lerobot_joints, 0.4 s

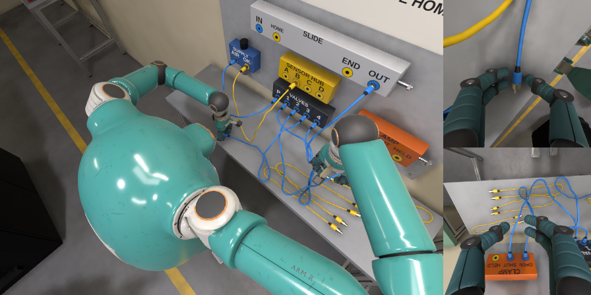R joints 95 105 -71 133 105 -84 -40, 337 -333 1054, 12 -1 -99, 0 100 -1, 24, tips 0 -21 145, 12 20 146, -12 20 146. L joints 58 45 -67 119 59 -93 106, 335 124 777, 1 5 -100, -91 -40 -3, 25, tips 0 21 145, 12 -21 147, -12 -21 146. Torso joints 474. Base. Camera 11 -368 1675, 26 44 -86, 72 -68 -13
{"right_j1.pos": 95.3, "right_j2.pos": 105.1, "right_j3.pos": -70.7, "right_j4.pos": 132.7, "right_j5.pos": 105.3, "right_j6.pos": -83.8, "right_j7.pos": -40.0, "right_grip.pos": 19, "right_thumb_x.pos": 0.0, "right_thumb_y.pos": -20.9, "right_thumb_z.pos": 145.3, "right_index_x.pos": 11.5, "right_index_y.pos": 19.9, "right_index_z.pos": 146.3, "right_middle_x.pos": -11.5, "right_middle_y.pos": 20.2, "right_middle_z.pos": 146.3, "left_j1.pos": 57.9, "left_j2.pos": 44.8, "left_j3.pos": -67.0, "left_j4.pos": 119.0, "left_j5.pos": 58.5, "left_j6.pos": -93.1, "left_j7.pos": 106.0, "left_grip.pos": 20, "left_thumb_x.pos": 0.0, "left_thumb_y.pos": 21.2, "left_thumb_z.pos": 145.4, "left_index_x.pos": 11.5, "left_index_y.pos": -20.7, "left_index_z.pos": 146.5, "left_middle_x.pos": -11.5, "left_middle_y.pos": -20.7, "left_middle_z.pos": 146.5, "t1.pos": 473.9, "forward.pos": 0.0, "left.pos": 0.0, "turn_left.pos": 0.0}

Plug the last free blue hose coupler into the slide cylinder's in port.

{"right_j1.pos": 95.4, "right_j2.pos": 105.0, "right_j3.pos": -70.6, "right_j4.pos": 132.5, "right_j5.pos": 105.3, "right_j6.pos": -84.0, "right_j7.pos": -40.1, "right_grip.pos": 19, "right_thumb_x.pos": 0.0, "right_thumb_y.pos": -21.2, "right_thumb_z.pos": 145.4, "right_index_x.pos": 11.5, "right_index_y.pos": 19.8, "right_index_z.pos": 146.2, "right_middle_x.pos": -11.5, "right_middle_y.pos": 20.3, "right_middle_z.pos": 146.3, "left_j1.pos": 57.6, "left_j2.pos": 44.5, "left_j3.pos": -67.5, "left_j4.pos": 118.5, "left_j5.pos": 57.7, "left_j6.pos": -92.8, "left_j7.pos": 106.0, "left_grip.pos": 10, "left_thumb_x.pos": 0.0, "left_thumb_y.pos": 15.0, "left_thumb_z.pos": 145.3, "left_index_x.pos": 11.5, "left_index_y.pos": -13.2, "left_index_z.pos": 146.6, "left_middle_x.pos": -11.5, "left_middle_y.pos": -13.3, "left_middle_z.pos": 146.5, "t1.pos": 473.4, "forward.pos": -0.1, "left.pos": 0.0, "turn_left.pos": 0.0}
